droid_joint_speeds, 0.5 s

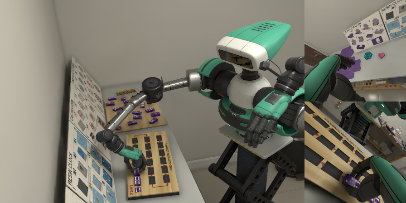R joints 92 28 -106 51 132 -99 -133, 506 -186 40, -2 11 -99, -88 47 7, 21, tips 16 27 124, 24 64 126, 6 64 126, -10 43 56, -22 42 51. L joints 116 83 -54 119 97 -107 37, 340 332 419, 3 -1 -100, -100 -1 -3, 96, tips 15 12 123, 21 -106 124, 4 -106 125, -13 -107 122, -28 -104 102. Torso joints 288. Base. Camera 1042 888 992, -46 -76 -46, -84 54 -7

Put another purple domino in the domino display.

[0.02, -0.07, -0.03, -0.02, -0.07, -0.01, 0.10, 0.94, 0.000, 0.000, 0.000, 0.000, 0.000, 0.000, 0.000, 0.000, 0.000, 0.000, 0.000, 0.000, 0.000, 0.000, 0.000, 0.00, 0.00, 0.00, 0.00, 0.00, 0.00, 0.00, 0.00, 0.000, 0.000, 0.000, 0.000, 0.000, 0.000, 0.000, 0.000, 0.000, 0.000, 0.000, 0.000, 0.000, 0.000, 0.000, 0.000, 0.000, 0.000, 0.000]
